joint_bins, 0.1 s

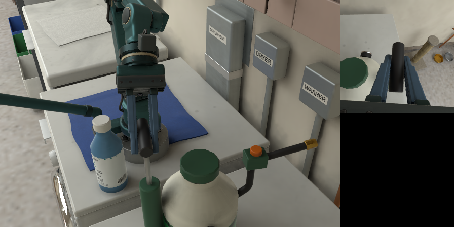R joints -1 -13 108 -25 41 -153, 331 -96 300, 70 -27 -66, -27 -96 9, 21. Camera 770 -227 702, -74 31 -59, 41 91 -4

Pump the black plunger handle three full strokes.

129 129 139 115 118 142 1
